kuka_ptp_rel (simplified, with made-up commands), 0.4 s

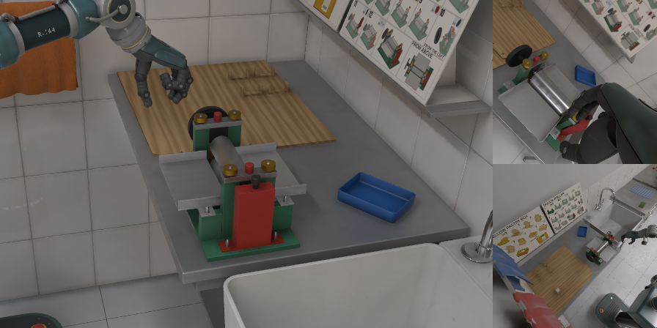R joints 32 110 -14 123 107 -60 13, 407 -324 1171, 0 0 -100, 97 26 0, 38, tips 15 20 124, 24 73 126, 6 73 125, -10 40 66, -21 39 59. Torso joints 720. Base. Camera 166 -1493 1739, 29 81 -51, 95 -31 6

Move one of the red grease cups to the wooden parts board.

PTP_REL {A1 0.63, A2 0.32, A3 -0.44, A4 0.34, A5 0.19, A6 0.10, A7 0.06}
GRIP(38.5)
SET_base({forward 80.9, left -12.5, turn_left 2.30})
